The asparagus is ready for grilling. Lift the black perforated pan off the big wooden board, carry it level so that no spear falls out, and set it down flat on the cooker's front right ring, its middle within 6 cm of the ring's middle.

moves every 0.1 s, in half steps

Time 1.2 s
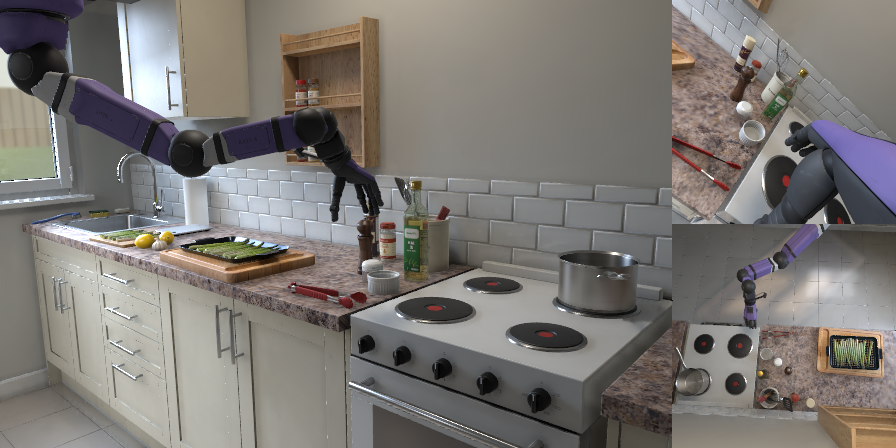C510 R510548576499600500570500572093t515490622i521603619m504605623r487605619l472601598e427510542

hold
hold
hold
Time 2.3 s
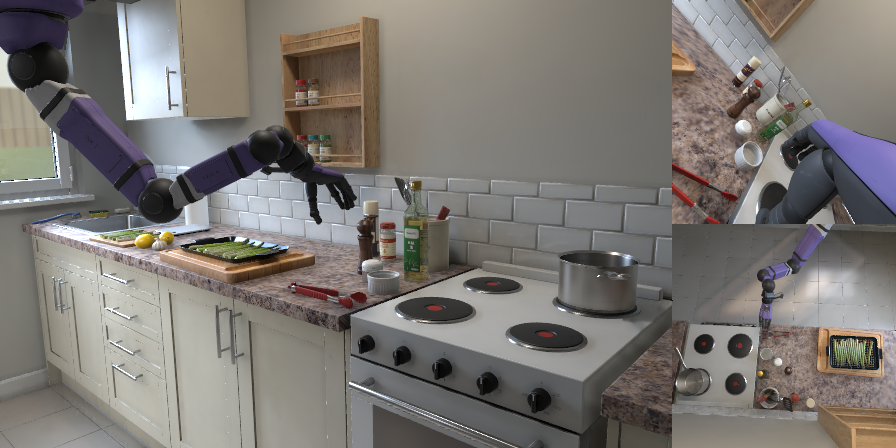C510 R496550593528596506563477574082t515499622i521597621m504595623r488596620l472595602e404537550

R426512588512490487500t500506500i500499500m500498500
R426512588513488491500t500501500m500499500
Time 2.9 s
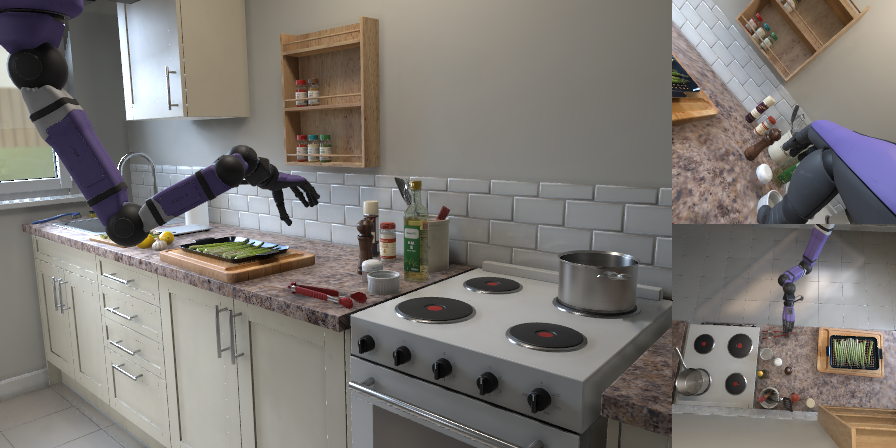C510 R476553619535591521552462576078t515502622i521594622m504595623r488595620l472594602e383549558

R430514587513486500500
R429516586511486501500
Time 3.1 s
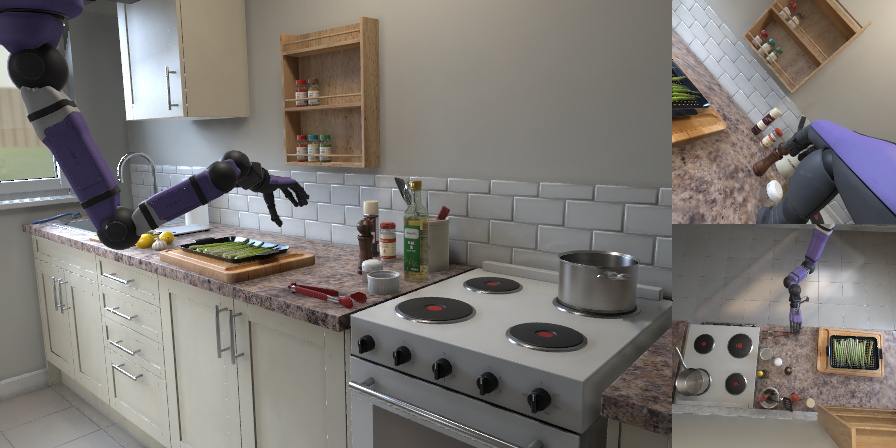C510 R466555630533590529547458577080t515500622i521595622m504595623r488595620l472594602e378552560

R430514584511486501500
R429516586513484502500
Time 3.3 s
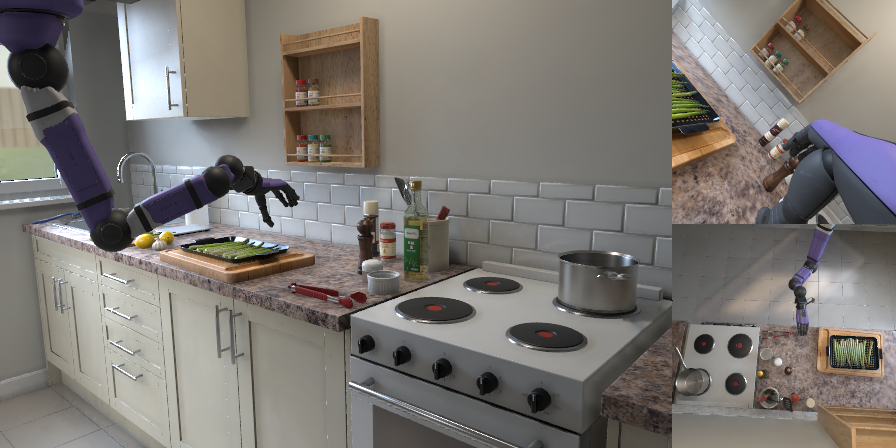C510 R459556639531589534543455578080t515500622i521595622m504595623r488595620l472594602e373553561

R430518584511484504500
R433518584510486502500
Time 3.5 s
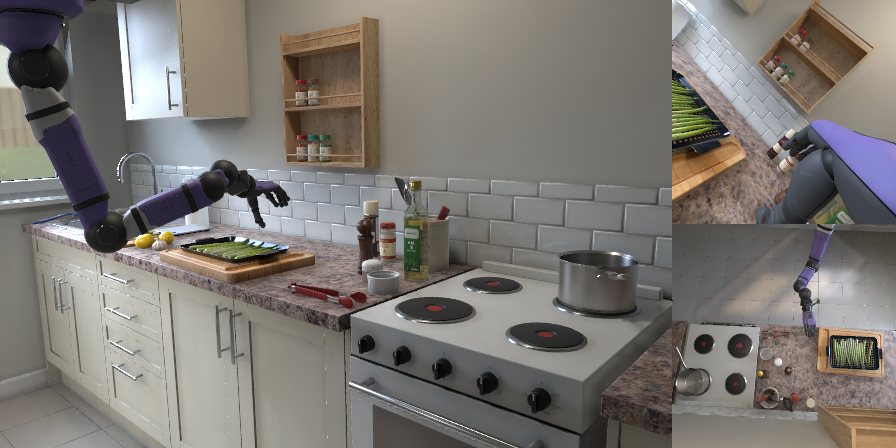C510 R453558646529588538540453578080t515500622i521595622m504595623r488595620l472594602e370554563

R429520586508486503500
R429520586508484503500
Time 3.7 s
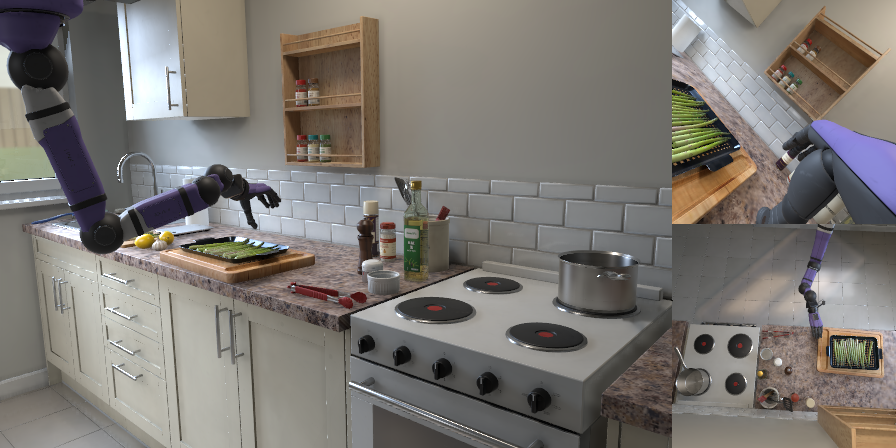C510 R446560655526587542537451579080t515500622i521595622m504595623r488595620l472594602e367554564

R430520584508484503500
R430522584508486503500
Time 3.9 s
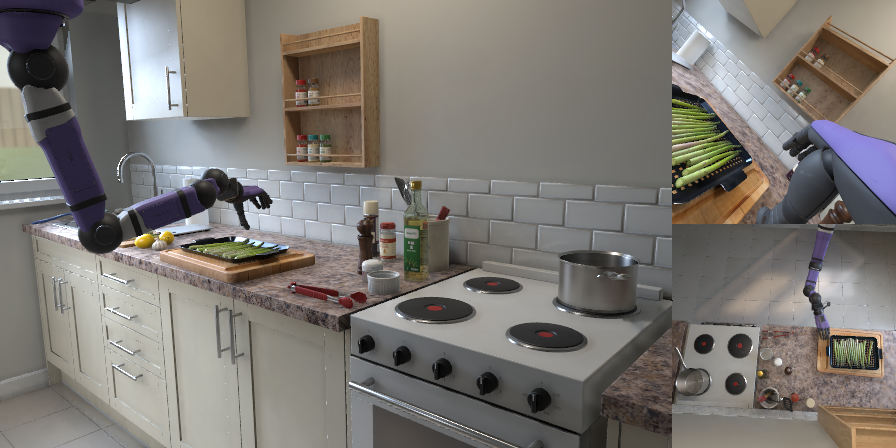C510 R438562665522586546533449580080t515500622i521595622m504595623r488595620l472594602e365554566

R430522584505488503500
R430522584505488503500
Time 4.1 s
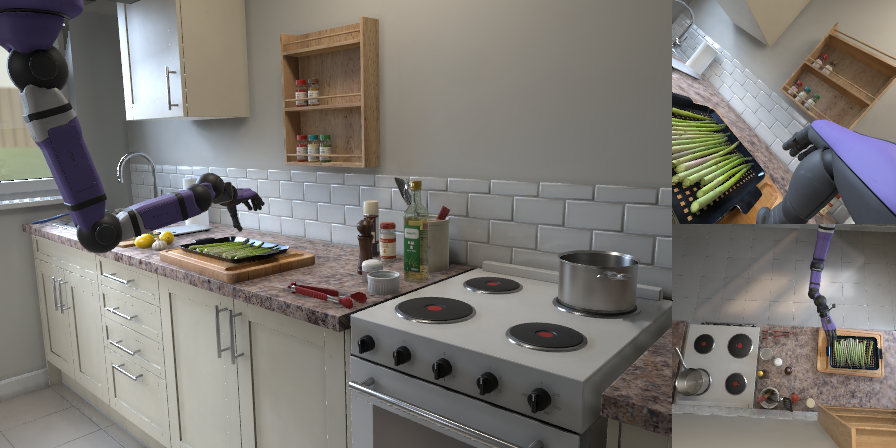C510 R429565676518585549529448580080t515500622i521595622m504595623r488595620l472594602e364554568

R430522584504488502500
R430524581504488502500
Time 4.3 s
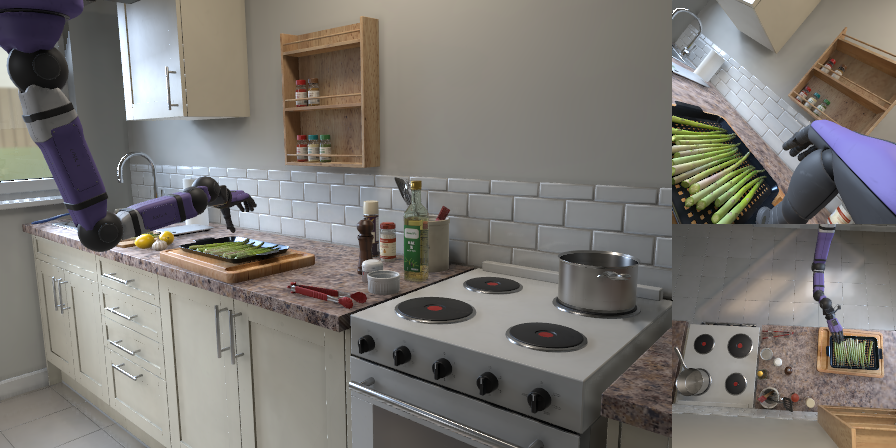C510 R424566683516585551527447580080t515500622i521595622m504595623r488595620l472594602e363554570

R433524579503490500500
R438524575503490500500
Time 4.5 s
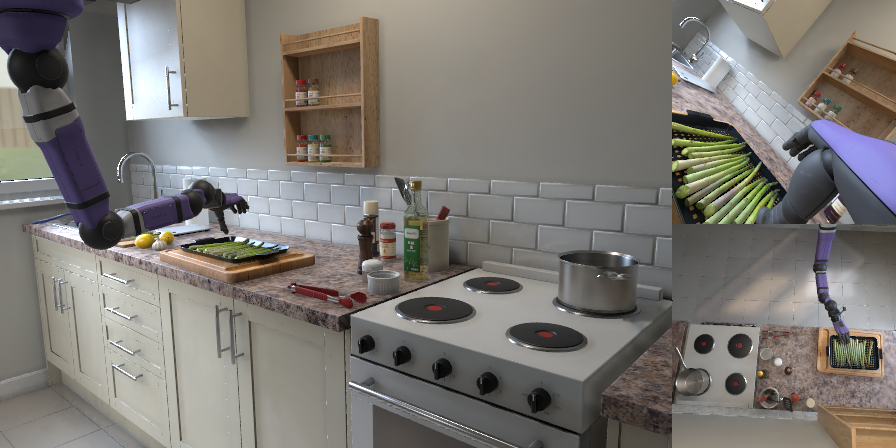C510 R415569693513584552523446581080t515500622i521595622m504595623r488595620l472594602e363553574

R440524571500492500500
R446522566500494500500
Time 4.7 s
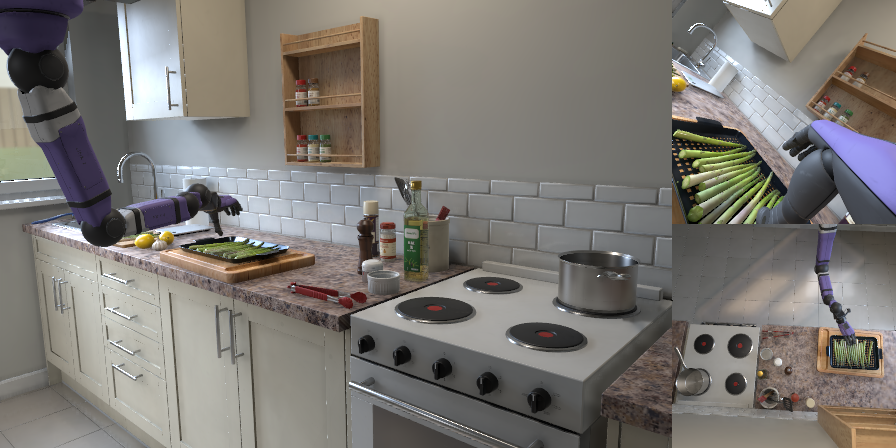C510 R409572699511584553521446581080t515500622i521595622m504595623r488595620l472594602e362552578

R449520560500494500500
R455518555499496498500
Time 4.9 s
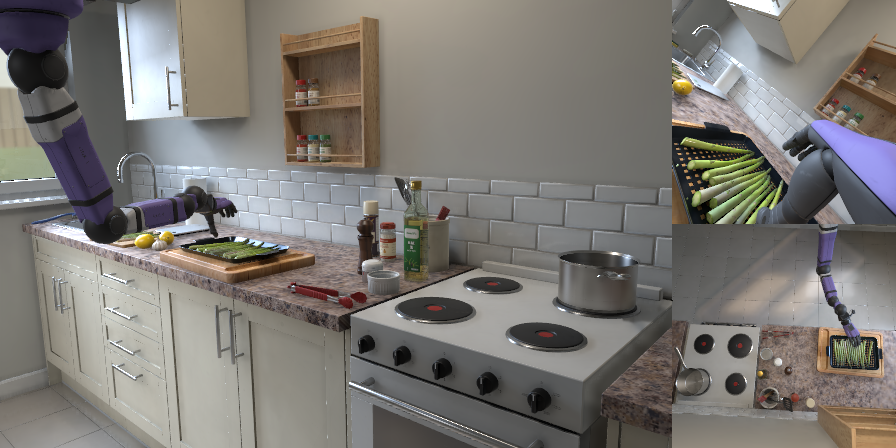C510 R403574707510584553519446582080t515500622i521595622m504595623r488595620l472594602e362551581

R458518549499496498500
R461516544499496498500
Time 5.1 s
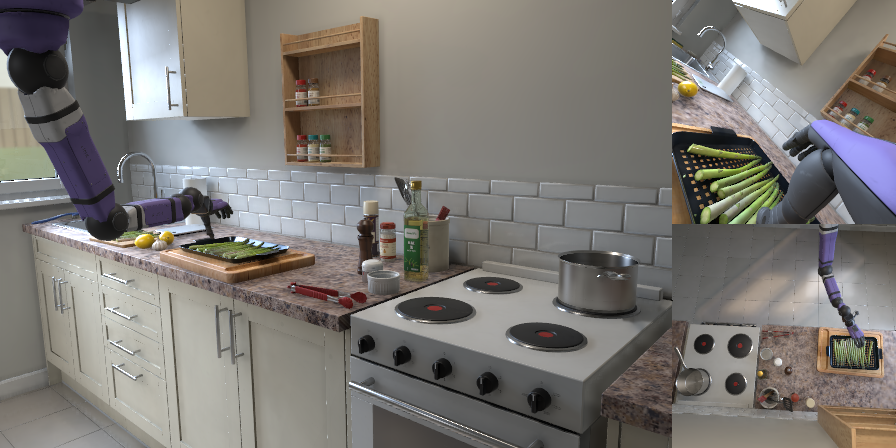C510 R398576713510585553517447583080t515500622i521595622m504595623r488595620l472594602e361550585

R474514531
R483506520
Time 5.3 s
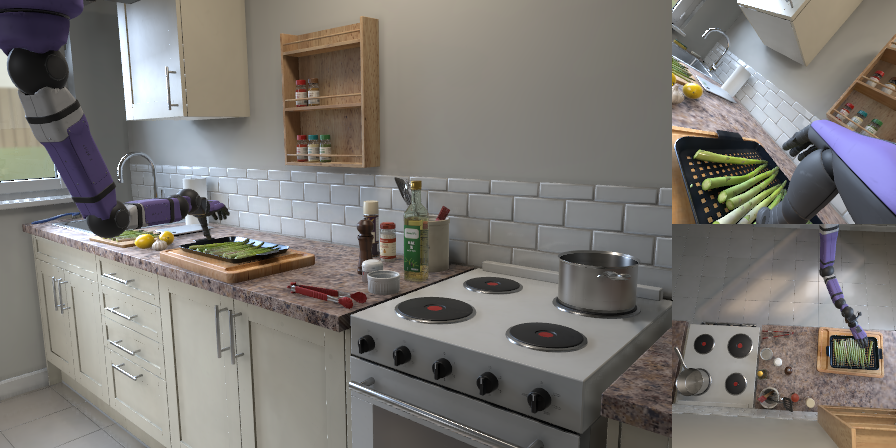C510 R395578717510585552516447583080t515500622i521595622m504595623r488595620l472594602e361549588

R491504508
hold
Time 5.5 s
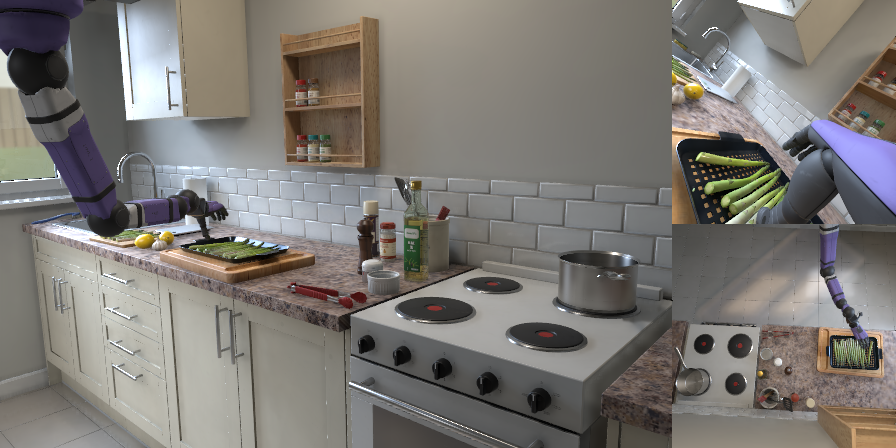C510 R394578718510585552516447583080t515500622i521595622m504595623r488595620l472594602e360549588

hold
hold
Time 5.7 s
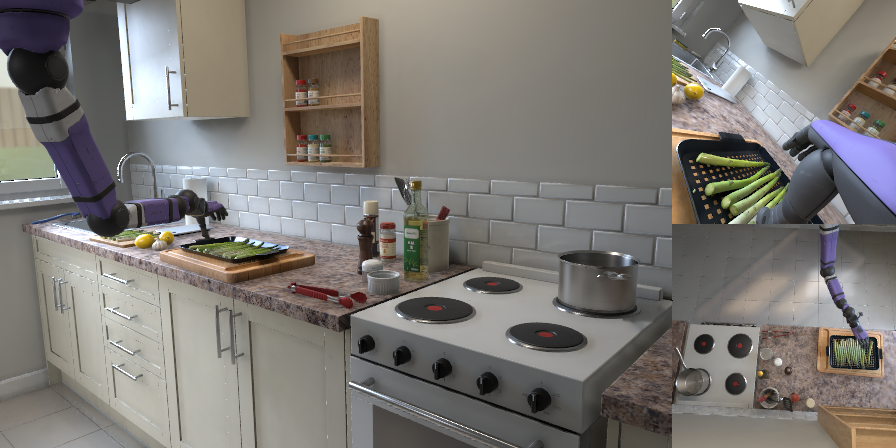C510 R394578718510585552516447583080t515500622i521595622m504595623r488595620l472594602e360549588

R502508499
R500518497
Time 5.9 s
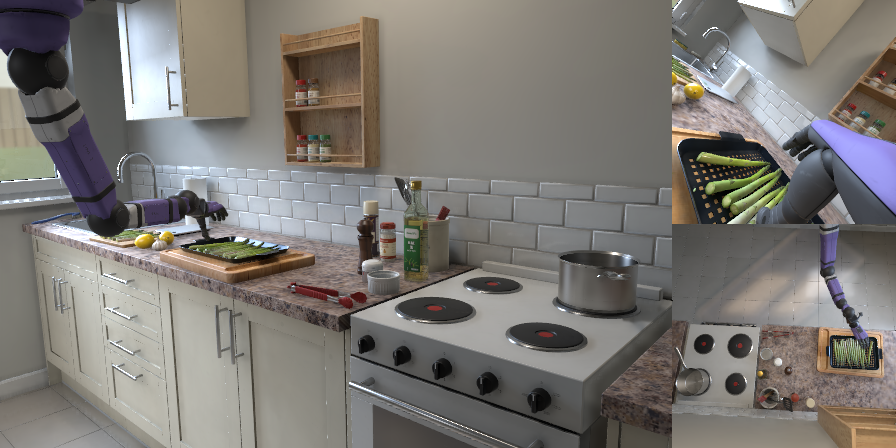C510 R394578718510585552516447583080t515500622i521595622m504595623r488595620l472594602e360549588

R499536498
R497546497
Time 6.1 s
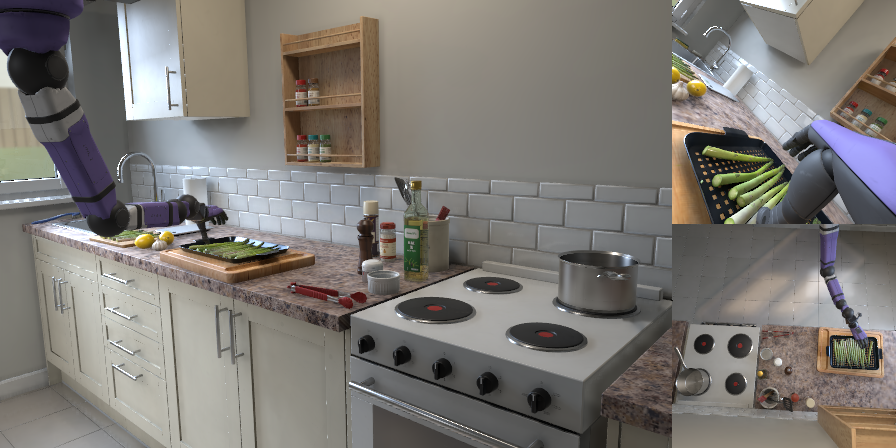C510 R393583717510585552516447583080t515500622i521595622m504595623r488595620l472594602e360549588

R497550497
R496546495
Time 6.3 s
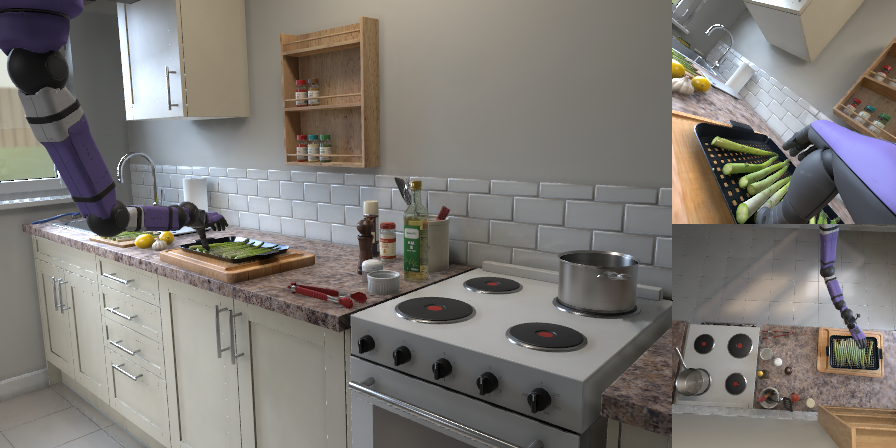C510 R393587717510585552516447583080t515500622i521595622m504595623r488595620l472594602e360549588

R489532491
R483518483
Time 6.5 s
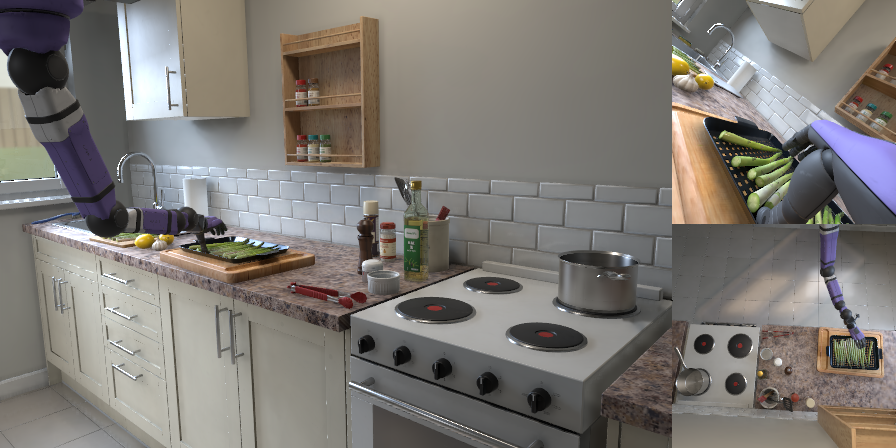C510 R392591716510585552516447583078t514502622i521595622m504595623r488595620l472594602e360549588

R475508477
R465508472t502497499
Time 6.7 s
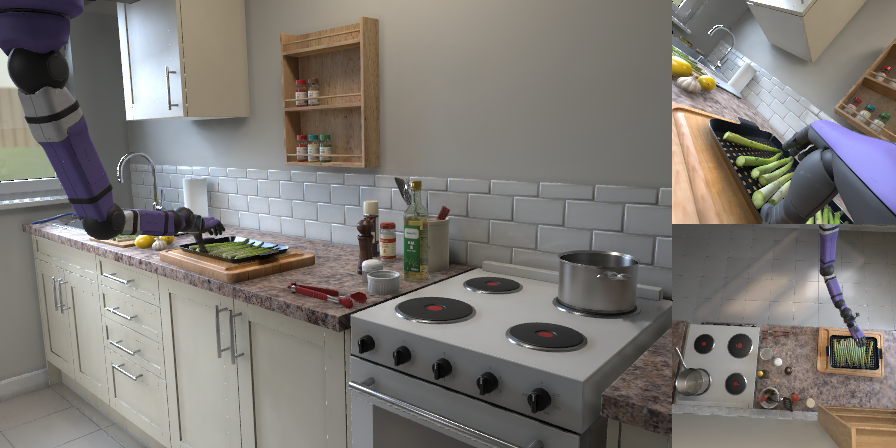C510 R391591715510584553516447583075t512505623i521595622m504595623r488595620l472594602e359550586

R458508467t503493499
R456508464t504492499
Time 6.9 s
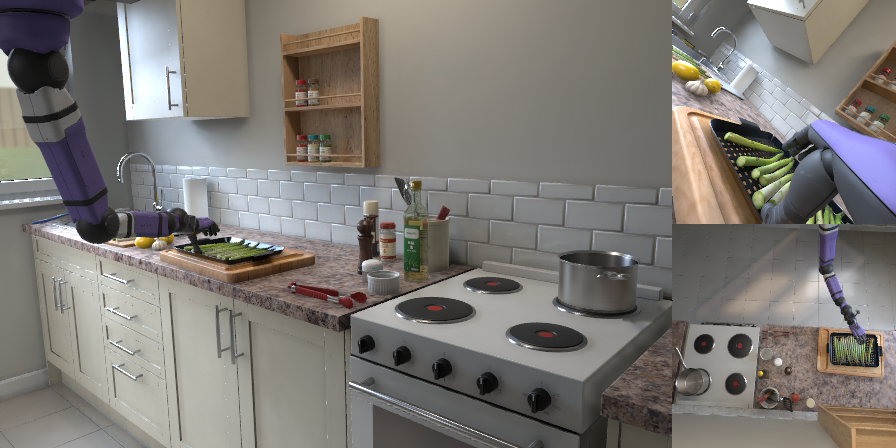C510 R386591711510585552516447583075t512505622i521595622m504595623r488595620l472594602e356552582

R450508461t504491499
R445508458t505491499
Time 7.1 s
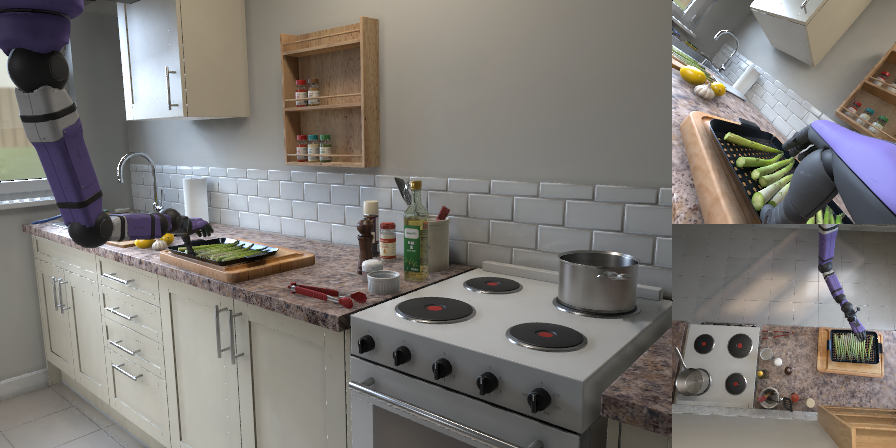C510 R381591707510585552516447583077t512503622i521595622m504595623r488595620l472594602e354554578

R442508455t505491499
R444508453t506491500
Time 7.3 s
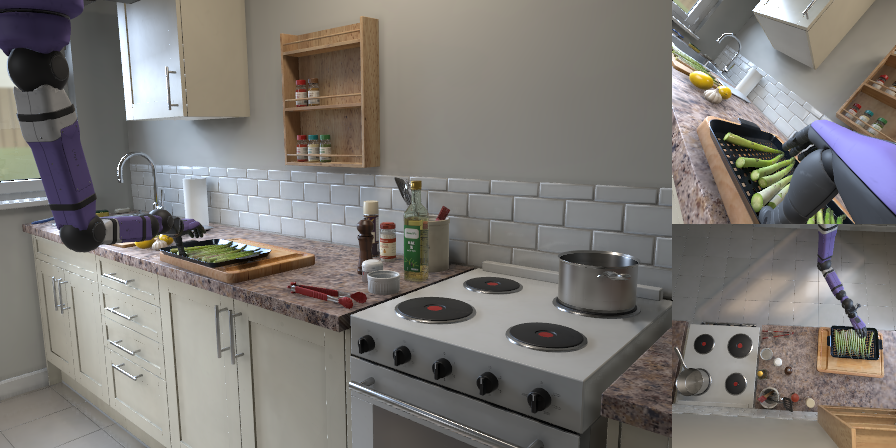C510 R375591703510585552516447583079t513502622i521595622m504595623r488595620l472594602e351555573

R450506461
R460506469t505492499
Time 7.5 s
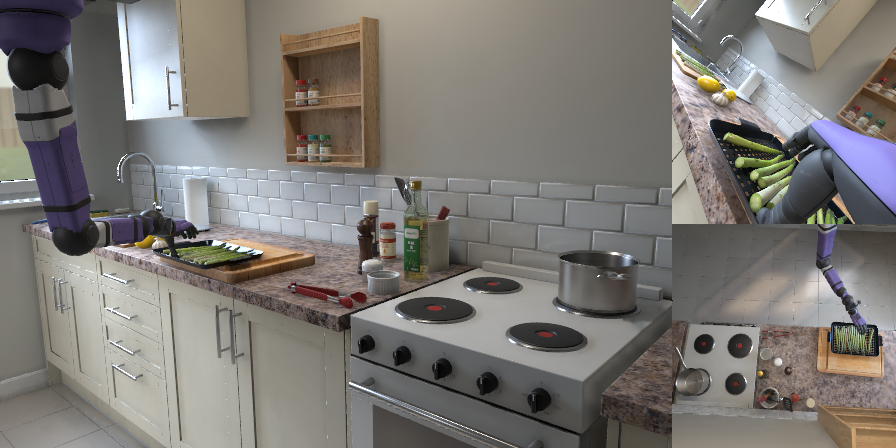C510 R372591700510585552516447583080t515500622i521595622m504595623r488595620l472594602e349556568

R475506480
R485506486t504494499
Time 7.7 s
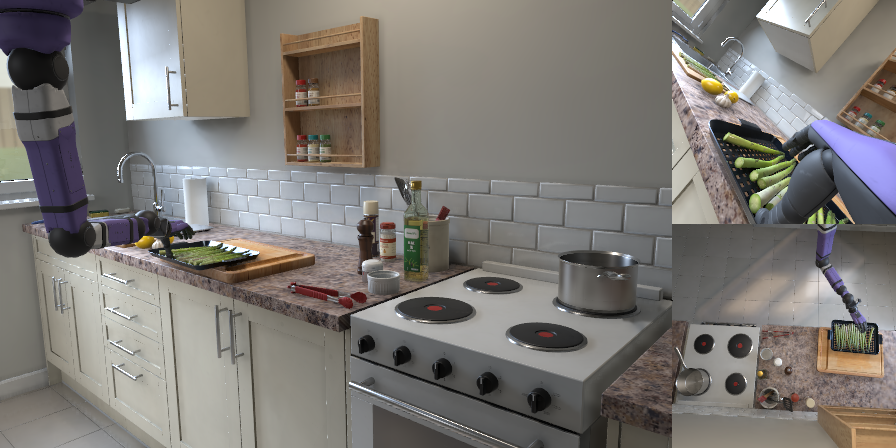C510 R369591698510585552516447583082t516499622i521595622m504595623r488595620l472594602e348556566

R496504495t503495499
R500502500
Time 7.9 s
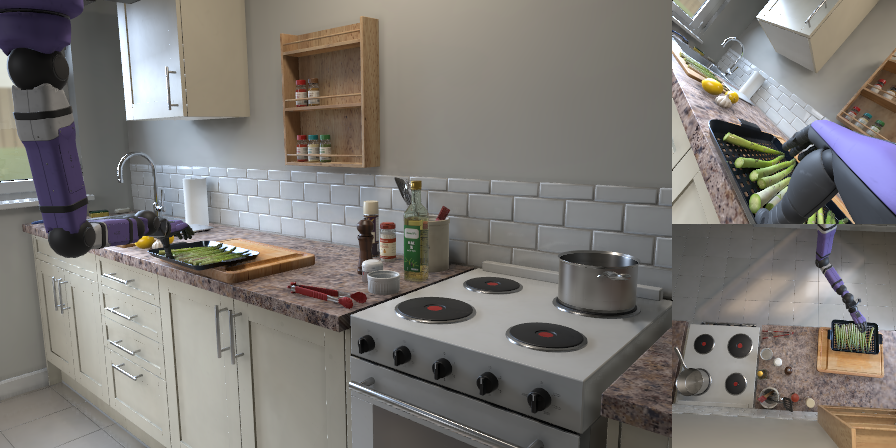C510 R369591698510585552516447583082t516498622i521595622m504595623r488595620l472594602e348556565

R503490503t503496499
R503476503t502497499
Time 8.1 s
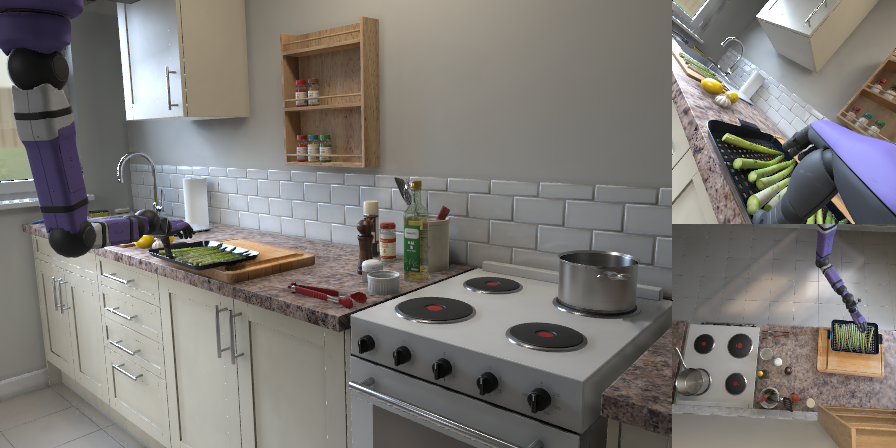C510 R369589698510585552516447583085t518496621i521595622m504595623r488595620l472594602e348556566

R503460503t500499499
R501458502t497504501
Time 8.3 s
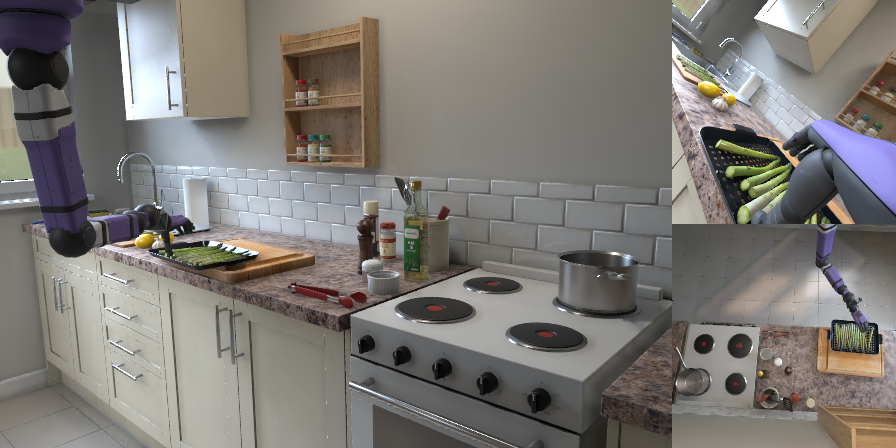C510 R370585698510585552516447583085t518495621i521595622m504595623r488595620l472594602e348556566

R500472500
Rt498504501
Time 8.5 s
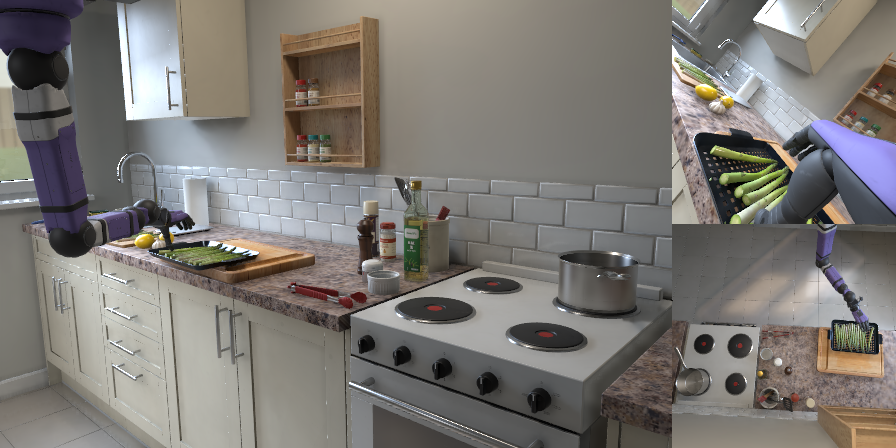C510 R370583698510585552516447583082t516498622i521595622m504595623r488595620l472594602e348556566

R500498500t499502500
hold
hold
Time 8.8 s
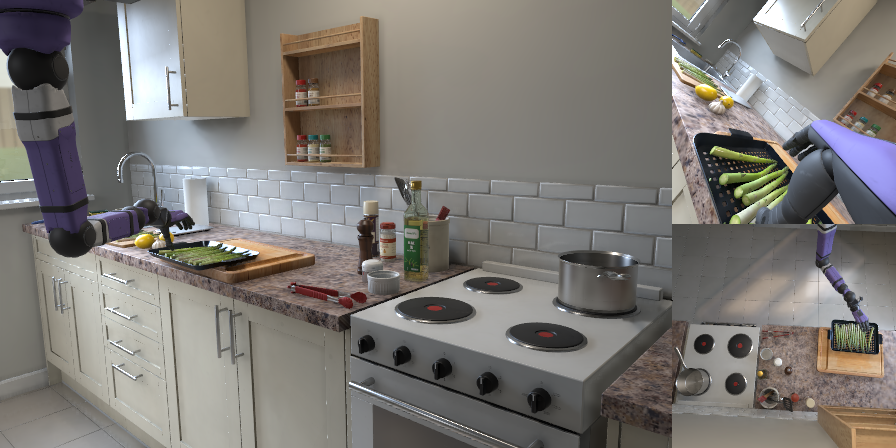C510 R370583698510585552516447583080t515500622i521595622m504595623r488595620l472594602e348556566

R500490500e500490500
R500474500e500474500
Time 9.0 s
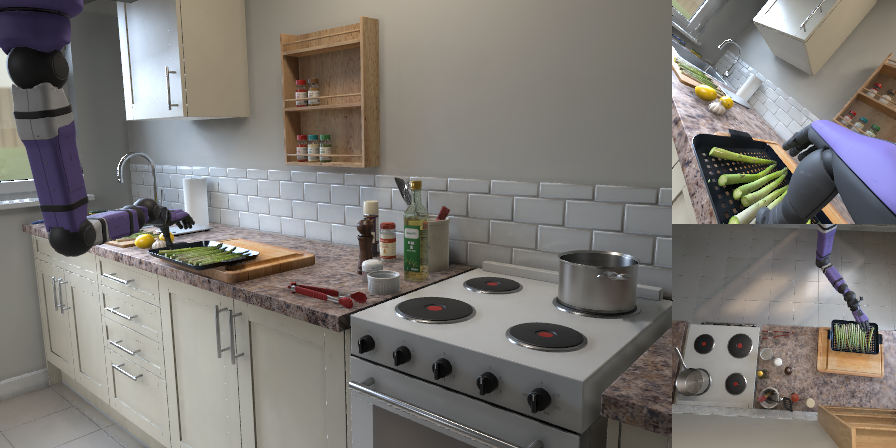C510 R370581698510585552516447583080t515500622i521595622m504595623r488595620l472594602e348556566

R498458501e500460500
R500448500e500456500
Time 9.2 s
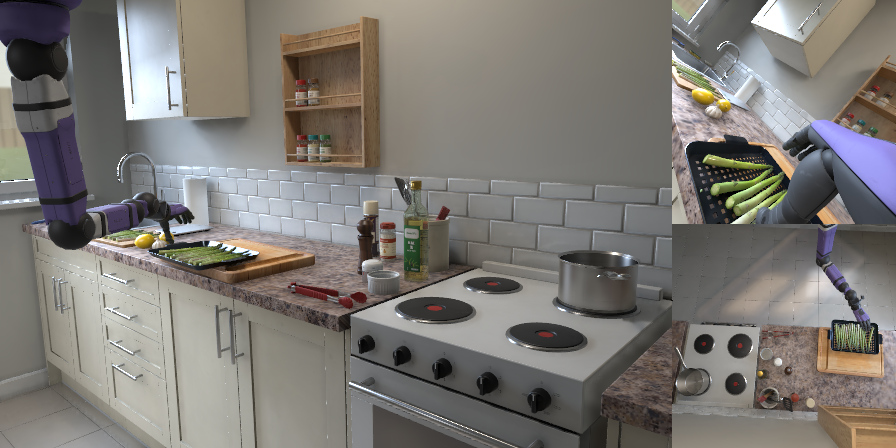C510 R369576698510585552516447583080t515500622i521595622m504595623r488595620l472594602e348552566

R500446500e500456500
R500452500e500456500
